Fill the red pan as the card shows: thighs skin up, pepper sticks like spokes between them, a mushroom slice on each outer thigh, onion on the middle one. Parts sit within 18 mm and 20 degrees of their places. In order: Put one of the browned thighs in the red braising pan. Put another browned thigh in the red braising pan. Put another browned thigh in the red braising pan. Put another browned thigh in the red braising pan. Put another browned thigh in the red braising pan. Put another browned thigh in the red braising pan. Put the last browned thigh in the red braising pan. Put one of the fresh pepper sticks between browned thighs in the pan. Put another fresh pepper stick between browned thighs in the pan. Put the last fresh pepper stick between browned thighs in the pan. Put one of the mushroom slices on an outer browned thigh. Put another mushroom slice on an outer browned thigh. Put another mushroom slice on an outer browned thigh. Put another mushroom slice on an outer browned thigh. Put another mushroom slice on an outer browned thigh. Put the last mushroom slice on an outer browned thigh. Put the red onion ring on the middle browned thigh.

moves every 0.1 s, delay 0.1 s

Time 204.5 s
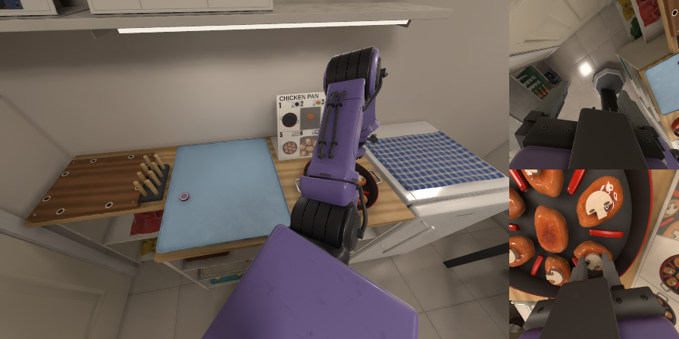C549 R600649382500600500461500592041e550539343 L365559232500600500559500581094e409532166 E446549

hold
hold
R500499500
R499494499
R497487499
R487477497
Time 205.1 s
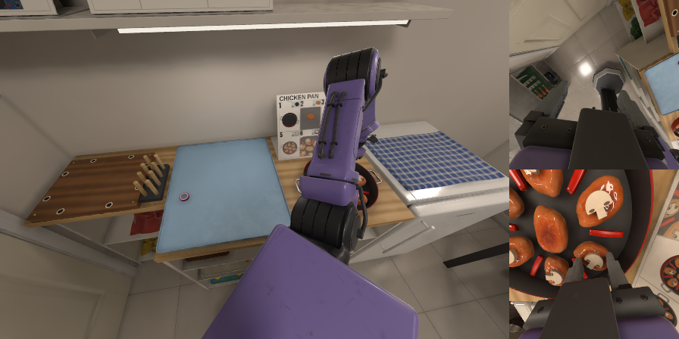C549 R600648382500600500461500592044e550538342 L365559232500600500559500581094e409532166 E446549

R474471494500500500517
R457475491e464474486
R443484488500501500500e457475485
R434493486
R430498485
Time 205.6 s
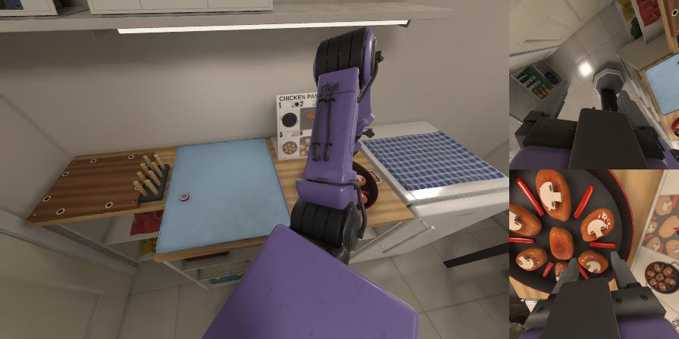C549 R589640380500600501461499592061e540530338 L365559232500600500559500581094e409532166 E446549

R429500484
R429500484499501501500
R430500484e457489478
R429500485
R429500485
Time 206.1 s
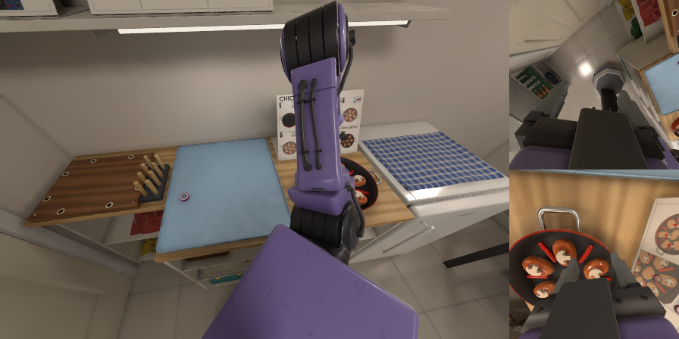C549 R558639374500600501463500593061e519523328 L365559232500600500559500581094e409532166 E446549

R429501485
R429500484499501500500e460496472
R429500484e461499470
R429500484e462501469
R429501484e466503469
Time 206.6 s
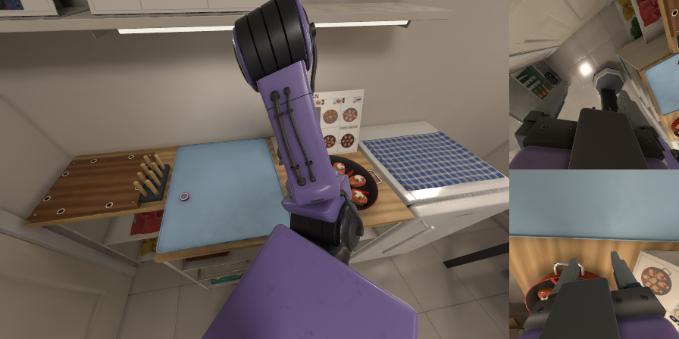C549 R529639368501600500463500593061e503521316 L365559232500600500559500581094e409532166 E446549

R429500485500501501500e468504468
R429500485e470505469
R429500485e472507469
R429501484e479506473
R429501484e489502481
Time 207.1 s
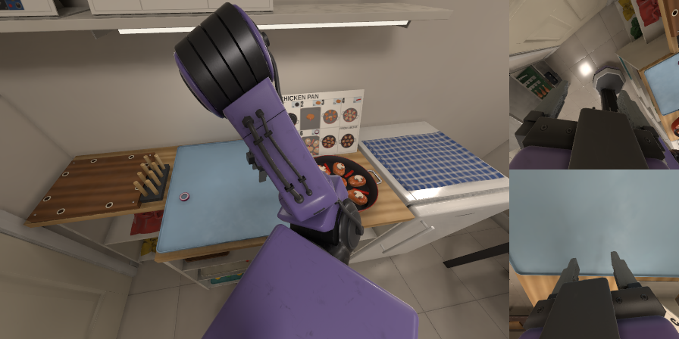C549 R504639363501600500464500593061e492523306 L365559232500600500559500581094e409532166 E446549

R429500484499501501500e497499489
R428499486e501498496
R428500486500501501500e501500500
R428500485e499502504
R428499485e494506504
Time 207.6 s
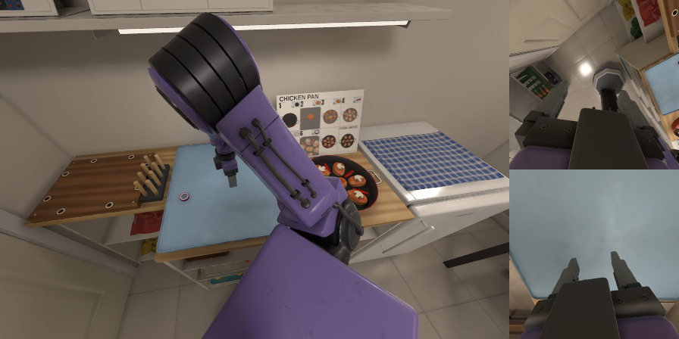C549 R472639356501600500465500594061e489524301 L365559232500600500559500581094e409532166 E446549

R428499485500501501500e491509507
R429500485e489513509
R430502485e487516511
R434506486e483521511
R446515489e480525510
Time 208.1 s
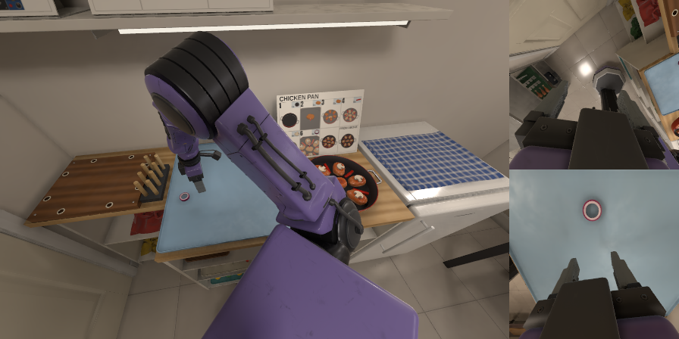C549 R443640350501600500466500594061e484529304 L365559232500600500559500581094e409532166 E446549

R460524492e481525511
R476525495e487521512
R489521498e493514512
R496513499500501501500e498507508
hold
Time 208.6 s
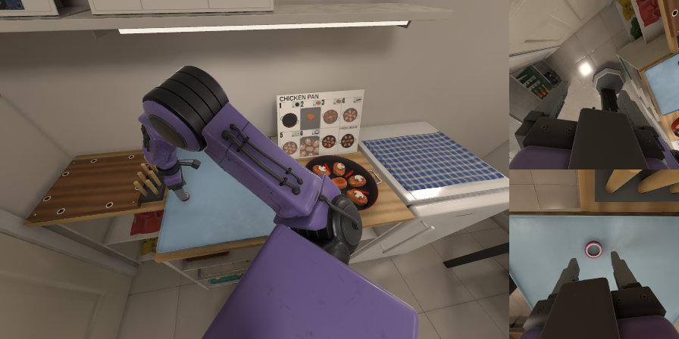C549 R430648347500600500466500594061e479537308 L365559232500600500559500581094e409532166 E446549

hold
hold
hold
hold
R500504500
R499509499
